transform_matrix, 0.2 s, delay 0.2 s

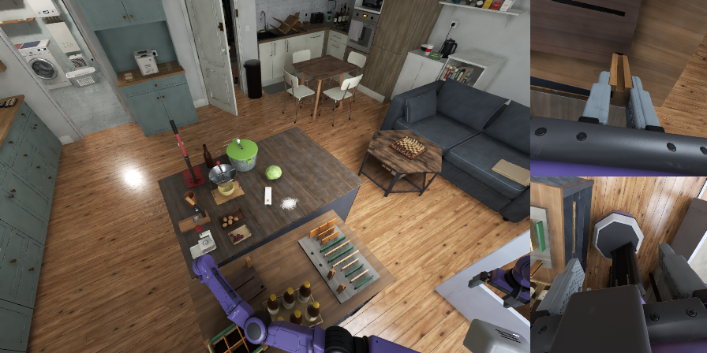R 401 -240 413, 0 0 -100, -35 -94 0, 94. L 180 837 135, 0 0 -100, -80 60 0, 23. Base. Camera -82 421 1315, 64 25 -73, 33 -94 -3
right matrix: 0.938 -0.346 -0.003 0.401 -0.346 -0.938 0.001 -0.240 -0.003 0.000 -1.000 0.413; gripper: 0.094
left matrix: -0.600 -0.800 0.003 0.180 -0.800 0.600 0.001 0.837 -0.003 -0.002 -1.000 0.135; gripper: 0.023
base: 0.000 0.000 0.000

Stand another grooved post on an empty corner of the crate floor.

right matrix: 0.938 -0.346 -0.003 0.401 -0.346 -0.938 0.002 -0.240 -0.004 0.000 -1.000 0.412
left matrix: -0.594 -0.805 -0.003 0.181 -0.805 0.594 0.006 0.838 -0.003 0.006 -1.000 0.118; gripper: 0.000
